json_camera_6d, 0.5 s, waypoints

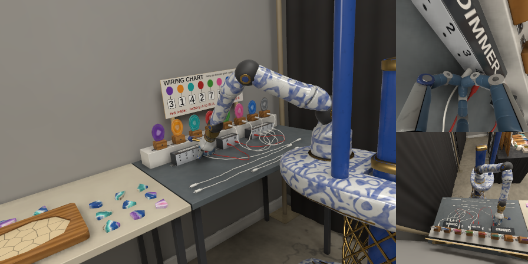R 22 122 1444, -23 62 75, 52 -57 63, 0, tips 0 -8 133, 5 3 130, -8 6 134. Base. Camera 1347, -11 -96 -26
{"arm": {"position": [0.022, 0.122, 1.444], "rotation": [-0.821, -0.539, 0.191, 0.523, -0.572, 0.632], "gripper": 0.000, "thumb": [0.000, -0.008, 0.133], "index": [0.005, 0.003, 0.130], "middle": [-0.008, 0.006, 0.134]}, "base": [0.000, 0.000, 0.000]}

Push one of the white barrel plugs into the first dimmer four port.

{"arm": {"position": [0.035, 0.104, 1.417], "rotation": [-0.841, -0.520, 0.149, 0.474, -0.577, 0.665], "gripper": 0.042, "thumb": [0.000, -0.030, 0.134], "index": [0.025, 0.014, 0.133], "middle": [-0.025, 0.015, 0.133]}, "base": [0.000, 0.000, -0.001]}
